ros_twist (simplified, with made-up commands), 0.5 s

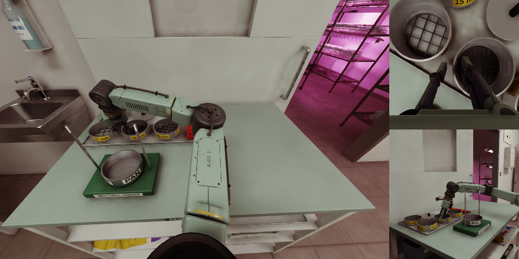R 771 325 52, 32 19 -93, 52 -85 0, 32. Base. Head -3 40. Camera 241 -4 489, 76 -4 -64, -5 -100 0

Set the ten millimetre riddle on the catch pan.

twist: {linear: {x: 0.000, y: 0.000, z: -0.013}, angular: {x: 0.00, y: 0.00, z: 0.00}}
gripper: {position: 0.000}
cmd_vel: {linear: {x: 0.000, y: 0.000}, angular: {z: 0.000}}
head: {pan: 0.00, tilt: 0.00}
